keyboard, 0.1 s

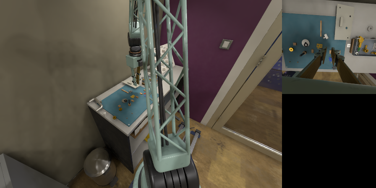R -38 501 768, 0 100 2, 67 -2 74, 22. Head -53 39. Camera 618, 0 63 77, 100 0 0

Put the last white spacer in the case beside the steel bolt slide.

> a20 s20 e1
